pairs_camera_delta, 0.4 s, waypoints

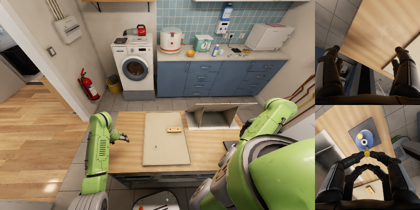R 512 185 651, 1 68 73, -40 67 -62, 8, tips 18 -12 146, 18 12 145, -18 5 146, -18 -5 146. L -257 246 688, 0 68 73, 83 -40 38, 126, tips 18 74 147, 18 -74 147, -18 -74 147, -18 74 147. Base. Camera 1651, 0 -68 -73

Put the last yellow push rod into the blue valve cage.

R: position x=+0 y=+11 z=+12 rotation rx=-0.6 ry=+0.0 rz=+0.0 grip=-8 thumb thumb_x=+0 thumb_y=+15 thumb_z=-7 index index_x=+0 index_y=-22 index_z=-11 middle middle_x=+0 middle_y=-23 middle_z=-13 ring ring_x=+0 ring_y=+23 ring_z=-13 | L: position x=+0 y=+0 z=+0 | base forward=+0 left=+0 turn_left=+0.0
